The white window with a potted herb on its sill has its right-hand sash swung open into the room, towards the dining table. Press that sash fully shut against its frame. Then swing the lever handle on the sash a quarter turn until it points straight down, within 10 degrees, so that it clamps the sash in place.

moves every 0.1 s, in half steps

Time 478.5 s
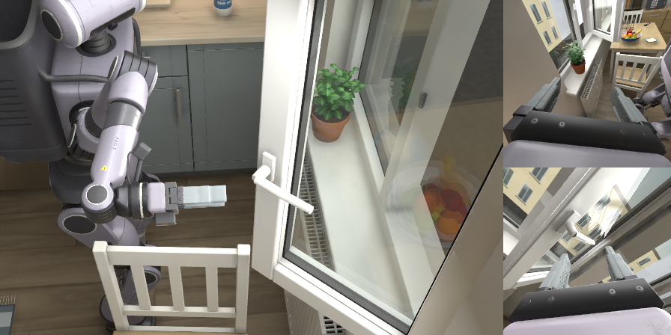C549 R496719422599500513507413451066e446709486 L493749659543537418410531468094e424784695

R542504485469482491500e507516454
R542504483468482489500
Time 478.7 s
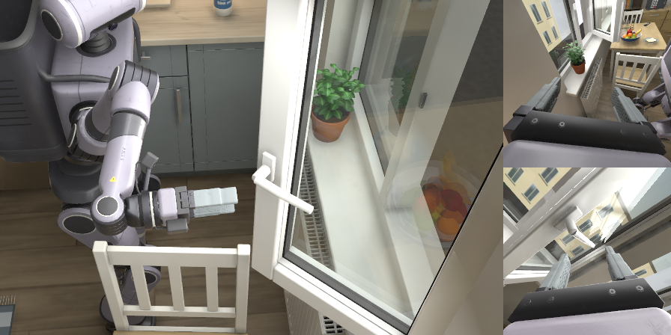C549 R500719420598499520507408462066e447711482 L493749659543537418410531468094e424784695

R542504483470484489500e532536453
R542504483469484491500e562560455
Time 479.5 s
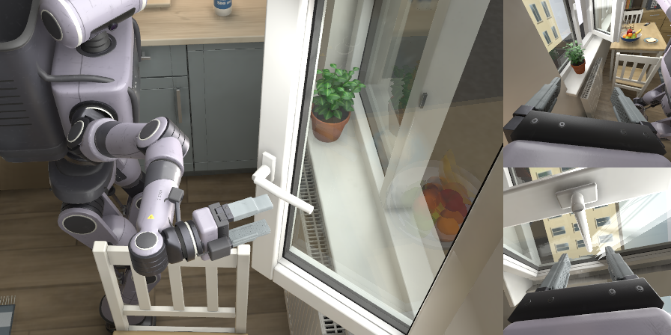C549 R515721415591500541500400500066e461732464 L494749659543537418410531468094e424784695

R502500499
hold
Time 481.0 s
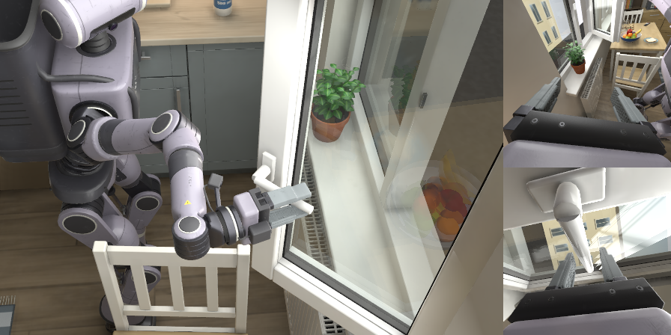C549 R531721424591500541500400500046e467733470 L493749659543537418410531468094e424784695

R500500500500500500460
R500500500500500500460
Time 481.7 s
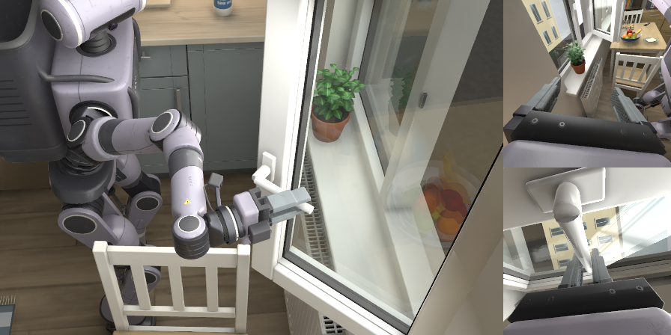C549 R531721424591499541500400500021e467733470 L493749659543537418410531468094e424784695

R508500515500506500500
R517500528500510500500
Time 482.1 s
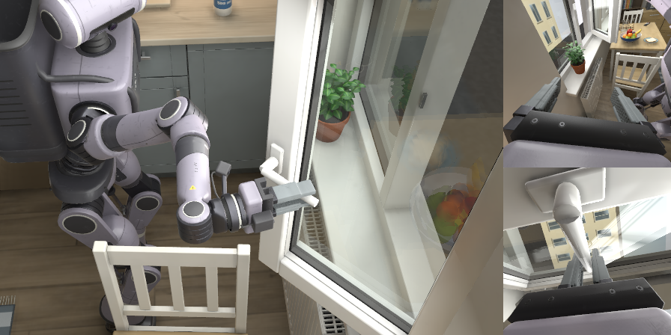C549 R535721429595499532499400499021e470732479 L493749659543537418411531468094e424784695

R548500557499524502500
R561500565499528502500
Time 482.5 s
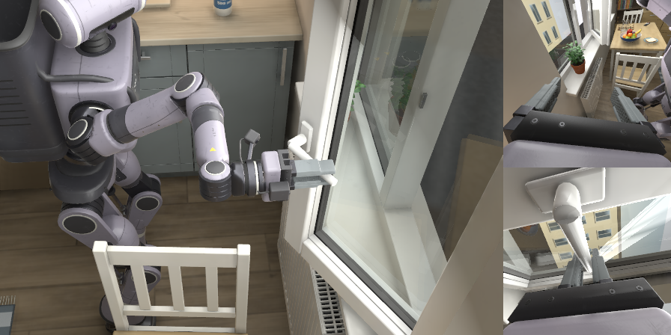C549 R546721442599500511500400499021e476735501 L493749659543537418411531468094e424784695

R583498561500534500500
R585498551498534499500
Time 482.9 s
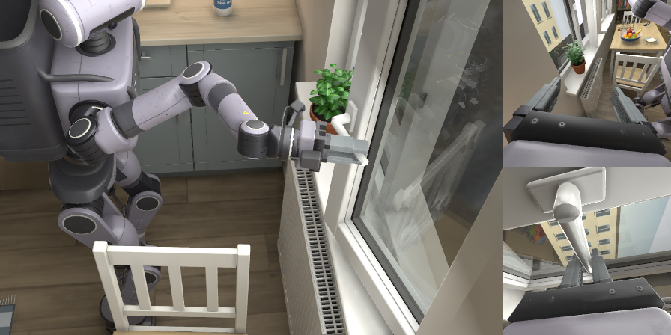C549 R564721454599500486500400500021e478743519 L493749659543537418411531467094e424784695

R586498526500534500500
R578498518501532498500e504514507
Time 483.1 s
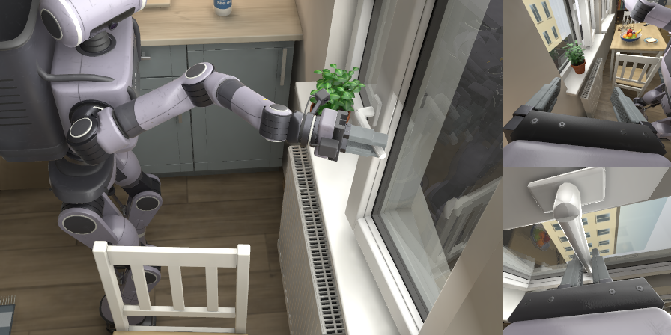C549 R574721458597501474501400500021e478747523 L493750660543537418411531467094e424784695

R566498508501528498500e504504493
R552498500501524498500e505500483
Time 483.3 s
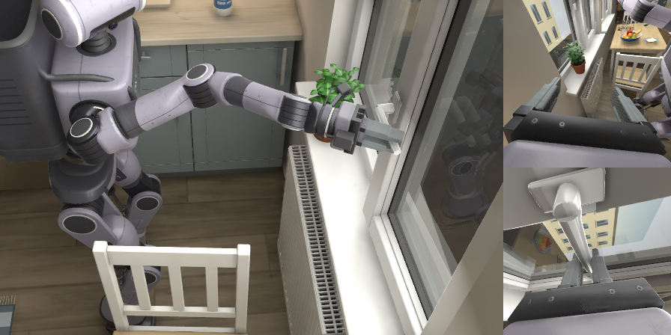C549 R581721460594501465501400500021e479747522 L493750659543537418411531467094e424784695

R538498496501518498500
R527496493499514498500
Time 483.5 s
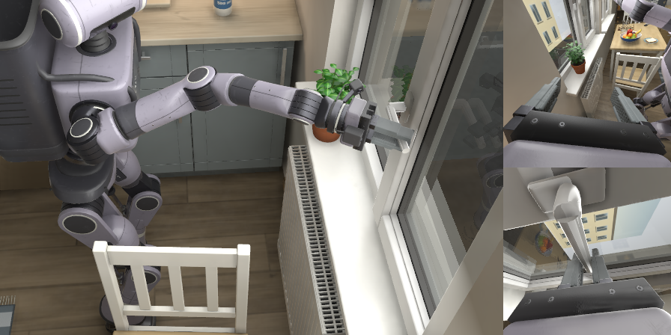C549 R585721461592501460501400500021e479747520 L493749659543537418411531467094e424784695

R519496491
R515496492501506498500
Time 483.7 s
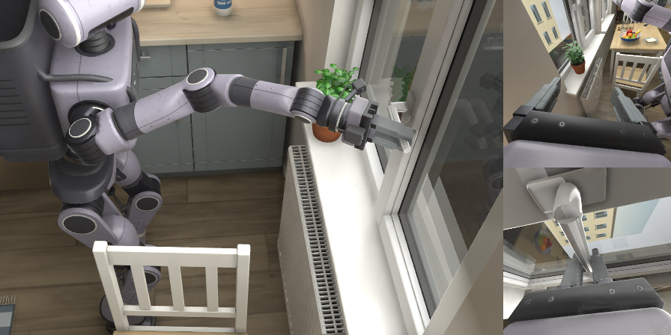C549 R585721461591501458501400500021e480748519 L493749659543537418411531467094e424784695

hold
hold
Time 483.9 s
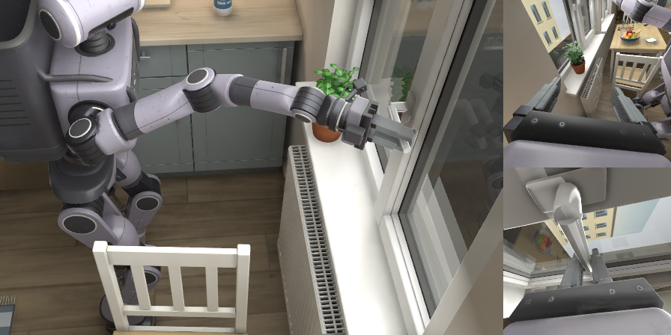C549 R585721461590501457501400500021e480748519 L493749659543537418411531468094e424784695

hold
R518514497509502498500
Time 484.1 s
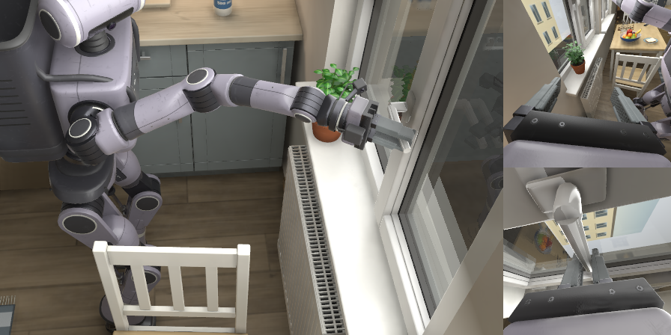C549 R585721461590501457501400500021e480748519 L493749659543537418411531468094e424784695

R520534502519502499500
R523552508531500502500
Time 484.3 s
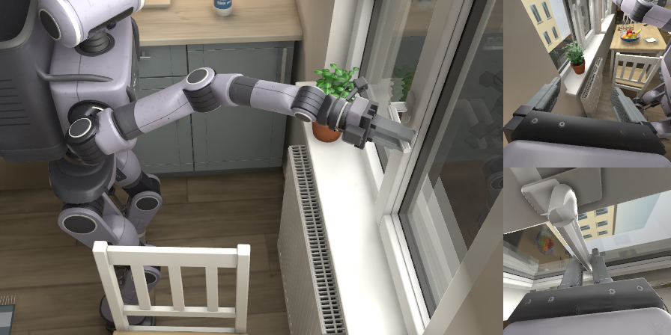C549 R585721461590501456498400493021e480748520 L493749659543537418411531468094e424784695

R525570513538498506500
R526584520549498510500
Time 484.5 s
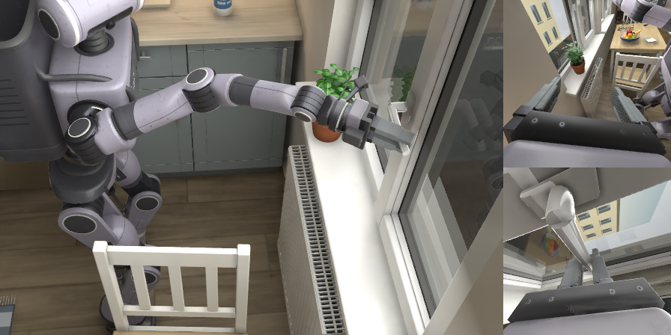C549 R585724461590505456497402482021e480748519 L492749659543537418411531468094e424784695

R524586527551496512500
R524584534550494514500
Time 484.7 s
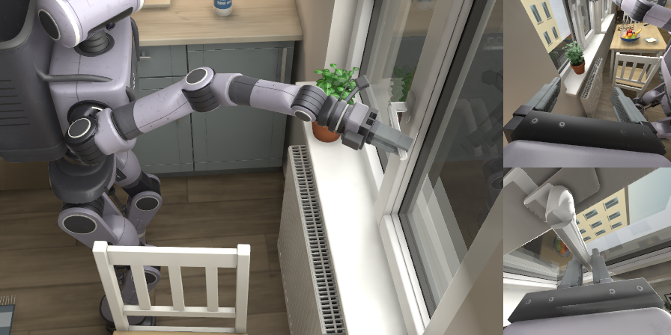C549 R585727462590513458498406467021e480747519 L492749659543537418411531468094e424784695

R524580542548494513500
R524578548548492513500
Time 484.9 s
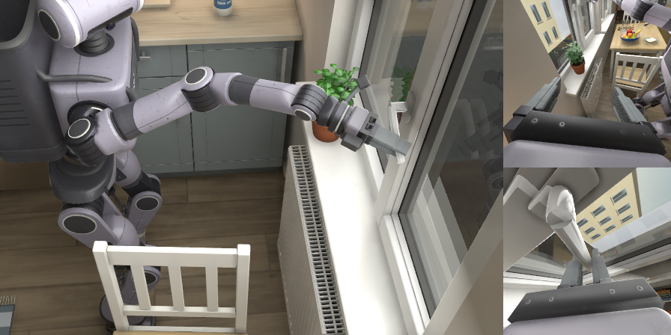C549 R585730463589519460499410456021e479746519 L492749659543537418411531468094e424784695

R522574554546492513500
R523570560546492513500
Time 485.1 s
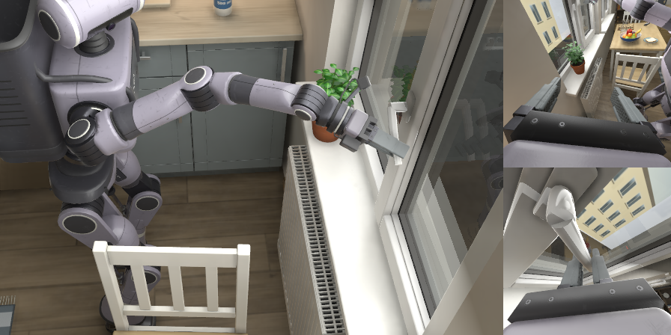C549 R585733464589526463500418443021e479746519 L492749659543537418411531468094e424784695

R521566566546490513500
R522562570544490512500
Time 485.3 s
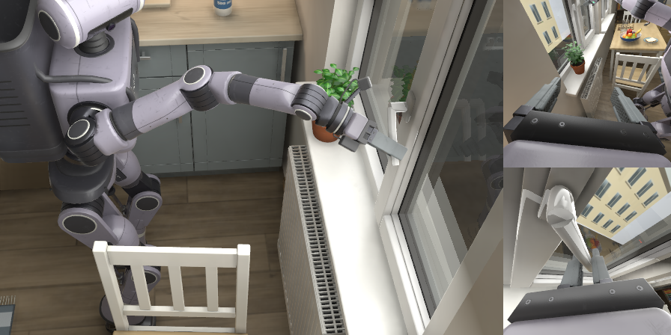C549 R584737467589534469502430428021e479745519 L492749658543537418411531468094e424784695

R520556576544490512500
R519552580545490510500
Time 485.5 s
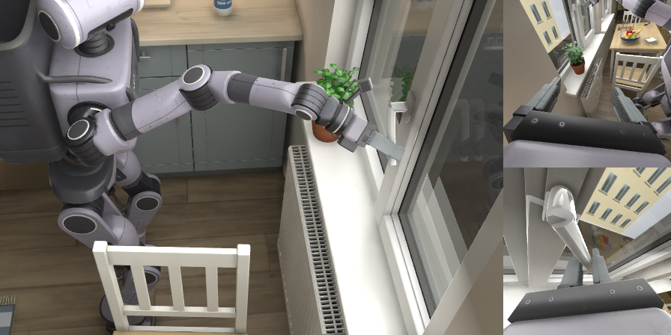C549 R584739469588538473502438421021e478744518 L492749658543537418411531468094e424784695

R520548584545488510500
R519542588545488510500
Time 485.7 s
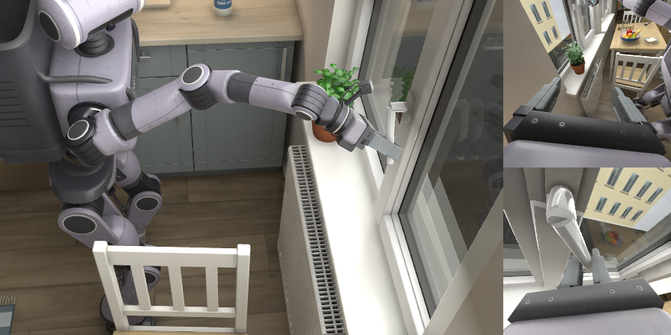C549 R584742473588544481503454411021e478743518 L493749658543538418411531468094e424784695

R518536592543488508500
R517530594543488508500
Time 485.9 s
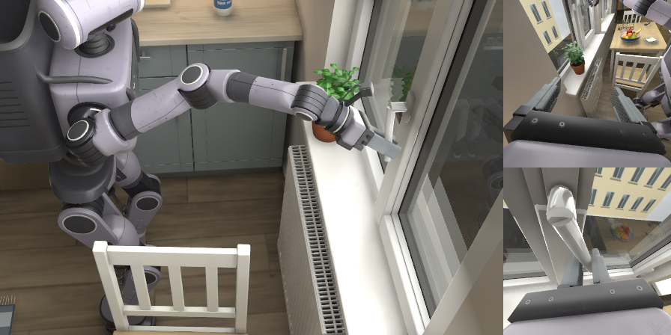C549 R583743476587547488504468405021e477742518 L493749658543538418411531468094e424784695

R515524596543488508500
R514518597543488508500
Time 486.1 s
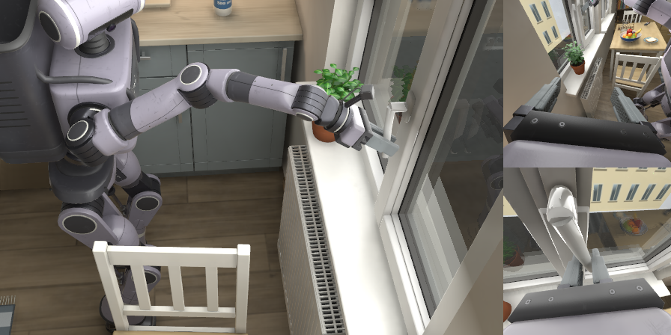C549 R583745479587550495504482402021e477740517 L493749658543538418411531468094e424784695

R514514599544488506500
R512508597538488504500
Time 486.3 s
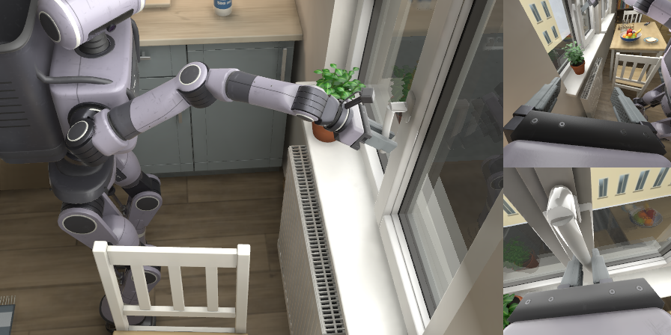C549 R583745482586551501504494400021e477739517 L493749658543538418411531468094e424784695

R515504589530486504500
R515502579518486503500
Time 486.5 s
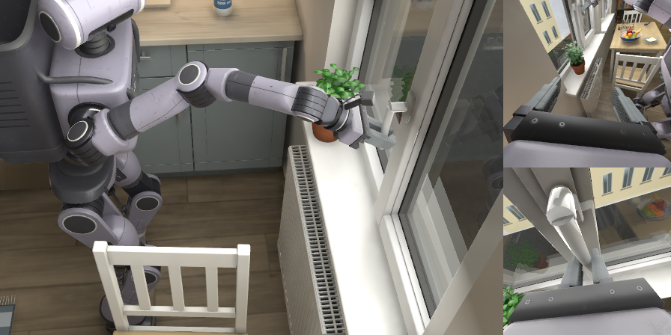C549 R582745485586551507505506400021e476739516 L493749658543538418411531468094e424784695

R516502571
hold
hold
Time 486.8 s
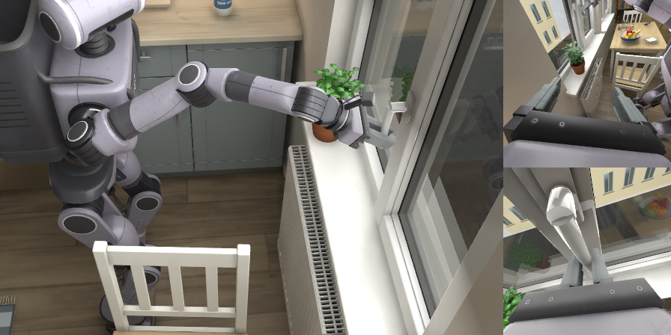C549 R582745485585551507505507400021e476738516 L493749658543538418411531468094e424784695

Re497498503
Re494490500
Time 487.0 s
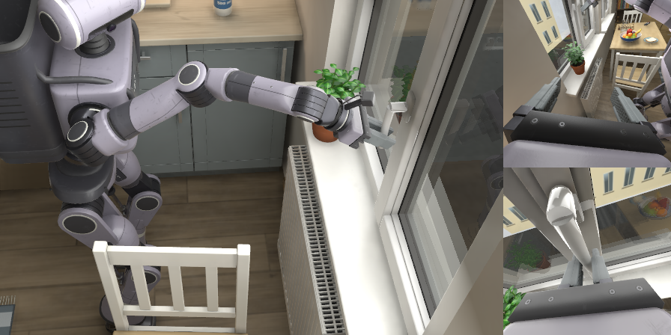C549 R582745485585551507505507400021e476738516 L493749658543538418411531468094e424784695

Re492486500
Re490484497
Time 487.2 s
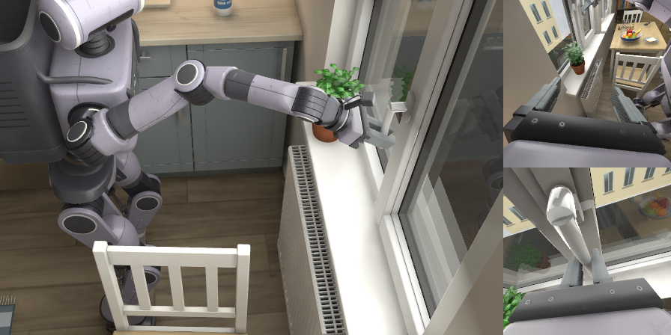C549 R582745485585551507505506400021e475736515 L493749658543538418411531468094e424784695

Re491484495
R513502558502490501540
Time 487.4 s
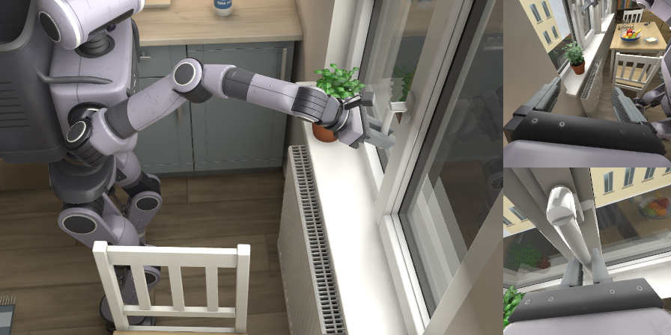C549 R582745485585551507505506400021e474734514 L493749658543538418411531468094e424784695

R509498527502496501540e493490494
R503496505501500498540e497490489
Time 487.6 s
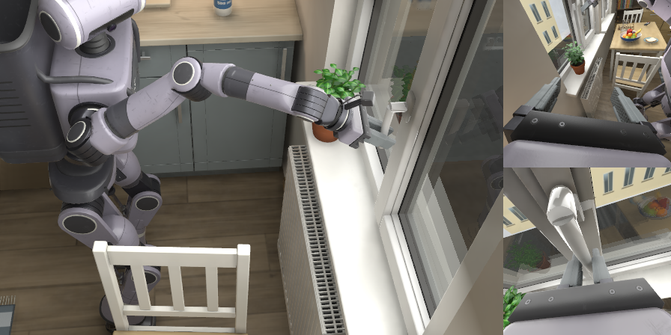C549 R583745487585551508506507400036e473733514 L493749658543538418411531468094e424784695

R496498484498502499540e496494491
R486500477502502501533
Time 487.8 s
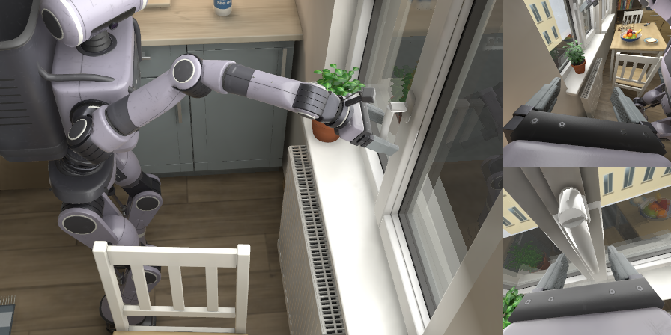C549 R583745486586551507504506400076e473732513 L494750660543537418410530467094e424784695

R474498491502500501500
R460496501
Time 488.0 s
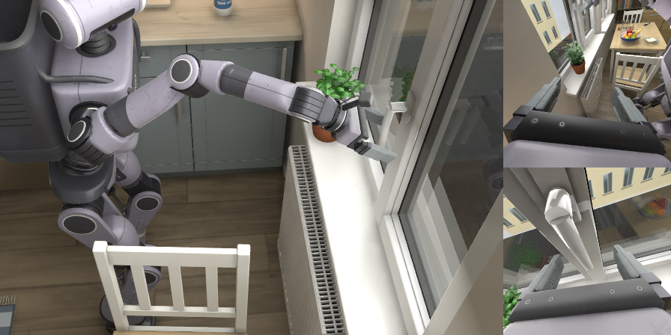C549 R580745484586551507504507400094e471731515 L493749659543537418410531468094e424784695

R440494498e459460534
R424494491e448454537
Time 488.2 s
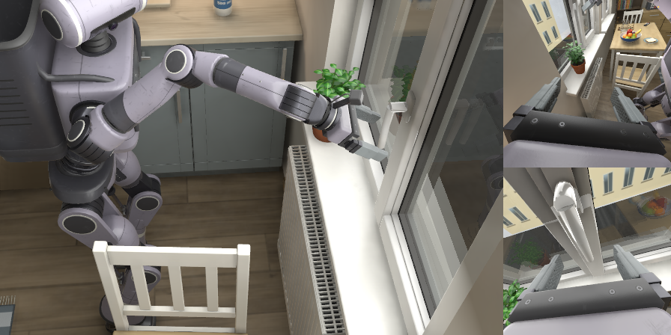C549 R576744485586551507504507400094e467727518 L494750659543537418410530468094e424784695

R415494493e444456538
R418494496e441456527
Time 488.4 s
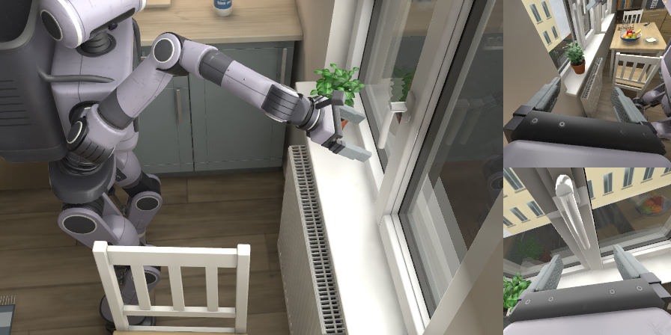C549 R565743483586550507504507400094e461722523 L493749659543537418410531468094e424784695

R428496497e446460516
R441498494e456472510
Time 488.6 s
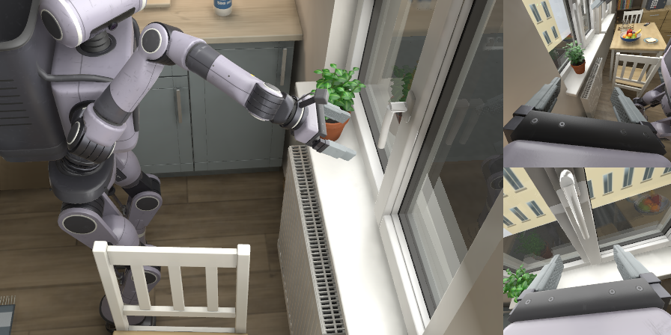C549 R557743483586550507504507400094e455717525 L493749659543537418410531468094e424784695

R462498496e470482504
R478498498e482486499
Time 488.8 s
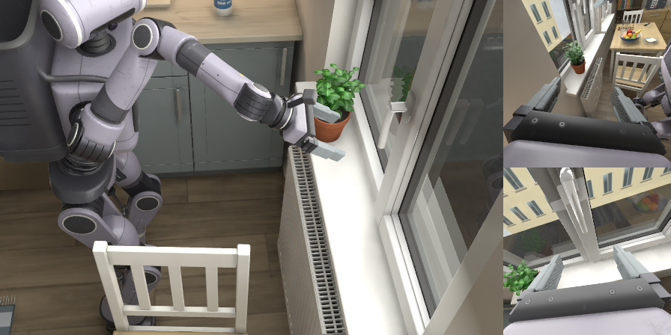C549 R553742482586550507504507400094e452715525 L493749659543537418410531468094e424784695

hold
hold
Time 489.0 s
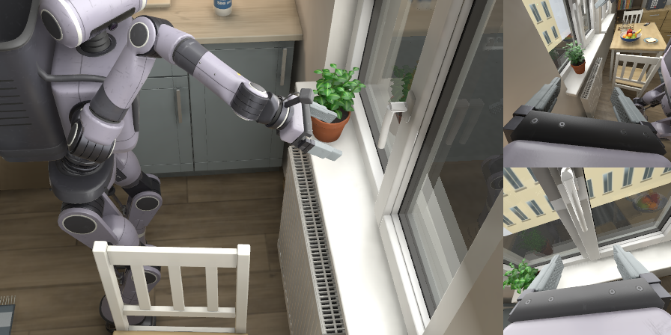C549 R552742482586551507504507400094e450714525 L493749659543537418410531468094e424784695

hold
hold
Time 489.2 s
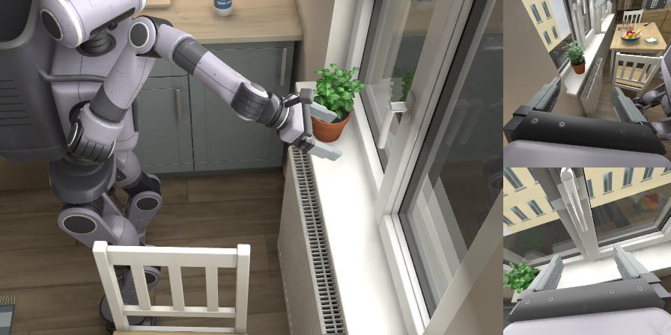C549 R552742482586551507504507400094e451714525 L493749659543537418410531468094e424784695

R500500500
hold
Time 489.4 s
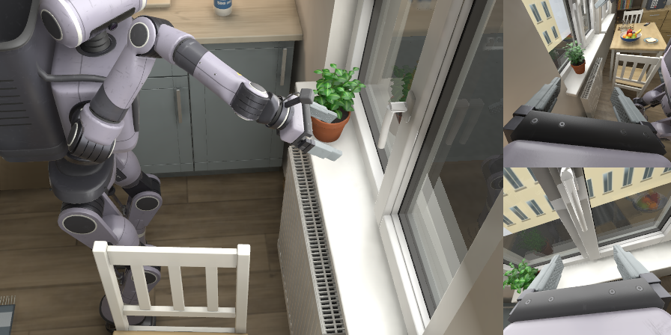C549 R552742482586551507504507400094e451714525 L493749659543537418410531468094e424784695

hold
hold
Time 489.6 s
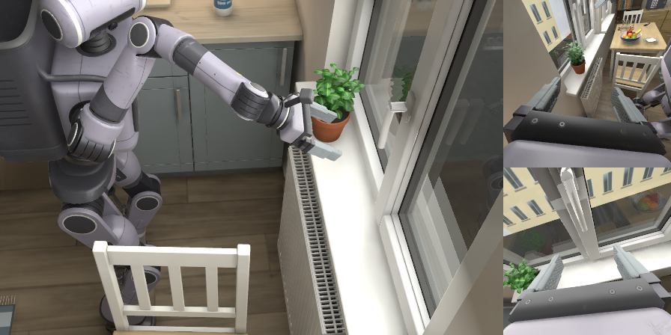C549 R552742482586551507504507400094e451714525 L493749659543537418410531468094e424784695

hold
hold
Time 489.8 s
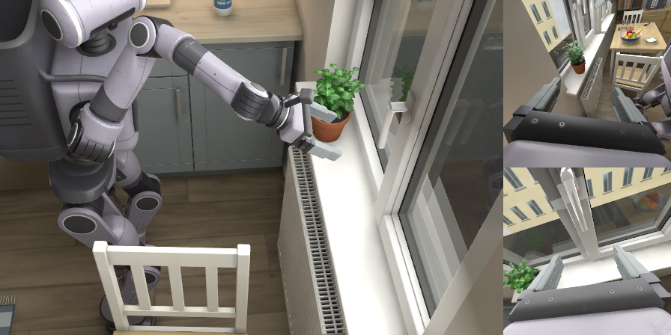C549 R552742482586551507504507400094e451714525 L493749659543537418410531468094e424784695

done
